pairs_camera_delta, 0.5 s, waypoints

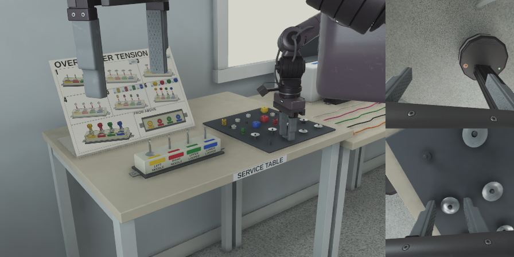R 292 16 1198, 3 94 34, -28 -32 90, 40. L -69 -61 427, 3 94 34, 44 -32 84, 110. Base. Camera 1308, -3 -94 -34

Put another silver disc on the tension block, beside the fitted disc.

R: position x=+0 y=+0 z=+1 grip=-40 | L: position x=+0 y=+0 z=+0 | base forward=+0 left=+0 turn_left=+0.0
